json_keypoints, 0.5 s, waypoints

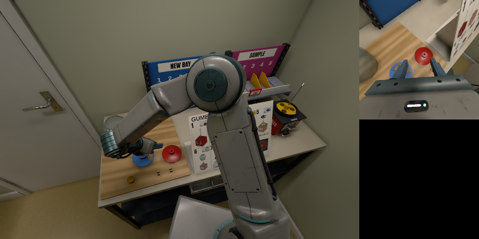R 330 378 185, 59 -23 -77, -21 -97 13, 60. Base. Head 15 49. Camera -1 171 765, 64 18 -75, 27 -96 0
{"arm": {"points": [258.9, 406.1, 277.3, 338.1, 416.9, 179.3, 321.2, 339.4, 189.7]}, "base": [0.0, 0.0, 0.000], "head": [0.270, 0.851]}

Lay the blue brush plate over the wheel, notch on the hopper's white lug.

{"arm": {"points": [218.9, 505.2, 168.9, 316.6, 510.2, 88.8, 287.0, 435.9, 88.0]}, "head": [0.269, 0.851]}
